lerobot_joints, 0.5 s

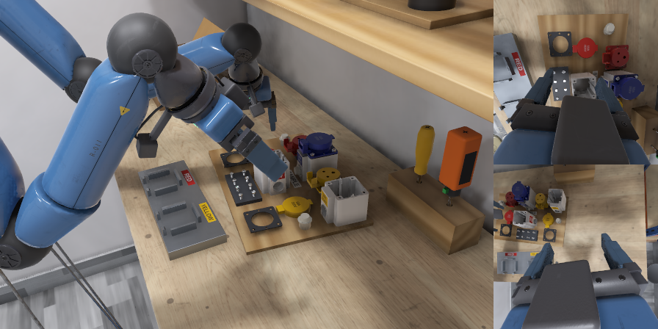R joints 18 2 142 16 -110 -16, 461 -279 288, 58 8 -81, 14 -99 0, 94. L joints -26 29 79 -20 -107 89, 585 52 148, 15 29 -94, 93 -36 4, 83. Torso joints 830. Base. Camera 264 -786 614, 28 79 -54, 92 -38 -7
{"right_j1.pos": 18.0, "right_j2.pos": 1.6, "right_j3.pos": 142.5, "right_j4.pos": 15.9, "right_j5.pos": -110.1, "right_j6.pos": -15.8, "right_grip.pos": 100, "left_j1.pos": -25.9, "left_j2.pos": 29.4, "left_j3.pos": 78.5, "left_j4.pos": -20.1, "left_j5.pos": -106.5, "left_j6.pos": 89.3, "left_grip.pos": 88, "t1.pos": 830.4, "forward.pos": 0.0, "left.pos": 0.0, "turn_left.pos": 0.0}

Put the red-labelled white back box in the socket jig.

{"right_j1.pos": 17.9, "right_j2.pos": 1.5, "right_j3.pos": 142.6, "right_j4.pos": 15.9, "right_j5.pos": -110.2, "right_j6.pos": -15.8, "right_grip.pos": 100, "left_j1.pos": -27.4, "left_j2.pos": 41.2, "left_j3.pos": 53.8, "left_j4.pos": -15.1, "left_j5.pos": -100.7, "left_j6.pos": 109.7, "left_grip.pos": 88, "t1.pos": 830.3, "forward.pos": -0.1, "left.pos": 0.0, "turn_left.pos": 0.0}
